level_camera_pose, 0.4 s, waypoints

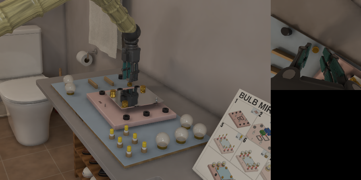R -4 589 1619, 0 100 0, 68 0 -73, 40. Camera 652, 1 38 93, 100 -4 0
R499647655500600500568500427040

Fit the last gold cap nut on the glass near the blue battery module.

R499654655
